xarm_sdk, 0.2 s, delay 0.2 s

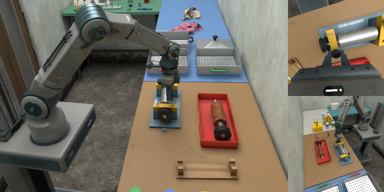R 522 256 983, 1 0 -100, 7 100 0, 28. Camera 646 -730 1647, -20 81 -55, 98 20 -5
arm.set_servo_cartesian([522.4, 256.0, 983.1, 179.8, 0.8, 176.0])
arm.set_gripper_position(213)

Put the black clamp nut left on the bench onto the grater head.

arm.set_servo_cartesian([474.9, 248.2, 979.1, 180.0, 0.6, 218.4])
arm.set_gripper_position(0)
